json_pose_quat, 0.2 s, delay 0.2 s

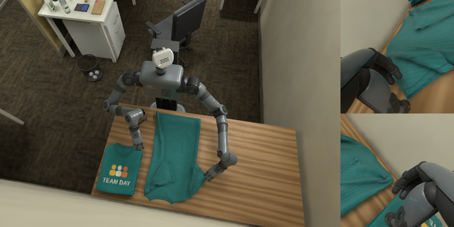R 498 -65 212, 15 6 -99, 92 37 17, 36, tips 17 20 123, 26 73 125, 6 73 125, -15 73 121. L 586 439 63, 9 -10 -99, -74 66 -13, 41, tips 17 -18 124, 26 -76 125, 6 -76 125, -15 -76 121. Base. Camera 837 198 1557, -41 -7 -91, -17 99 0
{"right": {"position": [0.498, -0.065, 0.212], "rotation": [0.047, 0.558, 0.826, 0.069], "gripper": 0.036, "thumb": [0.017, 0.020, 0.123], "index": [0.026, 0.073, 0.125], "middle": [0.006, 0.073, 0.125], "ring": [-0.015, 0.073, 0.121]}, "left": {"position": [0.586, 0.439, 0.063], "rotation": [0.024, -0.405, 0.912, -0.063], "gripper": 0.041, "thumb": [0.017, -0.018, 0.124], "index": [0.026, -0.076, 0.125], "middle": [0.006, -0.076, 0.125], "ring": [-0.015, -0.076, 0.121]}, "base": [0.000, 0.000, 0.000]}

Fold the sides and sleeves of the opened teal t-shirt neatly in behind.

{"right": {"position": [0.498, -0.065, 0.211], "index": [0.026, 0.074, 0.124]}, "left": {"position": [0.591, 0.428, 0.044], "rotation": [0.018, -0.417, 0.908, -0.046], "gripper": 0.037, "thumb": [0.017, -0.020, 0.124], "index": [0.026, -0.073, 0.125], "middle": [0.006, -0.074, 0.125], "ring": [-0.015, -0.074, 0.121]}}
